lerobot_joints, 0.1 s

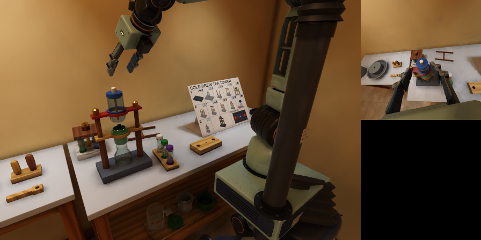R joints -65 -9 -3 107 136 -57 67, 387 327 1177, 72 14 -68, 20 -98 1, 60. Torso joints 246. Base. Camera -260 537 1278, 76 -51 -40, -56 -83 -1
{"j1.pos": -65.3, "j2.pos": -9.0, "j3.pos": -3.2, "j4.pos": 106.9, "j5.pos": 136.3, "j6.pos": -56.9, "j7.pos": 66.6, "grip.pos": 44, "t1.pos": 246.0, "forward.pos": 0.0, "left.pos": 0.0, "turn_left.pos": 0.0}

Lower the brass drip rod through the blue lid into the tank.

{"j1.pos": -66.1, "j2.pos": -10.7, "j3.pos": -1.5, "j4.pos": 105.4, "j5.pos": 137.1, "j6.pos": -61.1, "j7.pos": 66.0, "grip.pos": 51, "t1.pos": 245.9, "forward.pos": 0.0, "left.pos": 0.2, "turn_left.pos": 0.0}
